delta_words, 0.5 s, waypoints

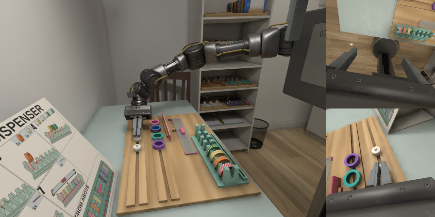R -117 339 598, -1 57 -82, -100 0 1, 5. L 226 -2 262, 0 100 0, -6 0 100, 110. Camera 389, -1 37 93, 100 4 0

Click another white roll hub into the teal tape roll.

R right 50 up 33 away 26 ccw 4 close 5 L right 0
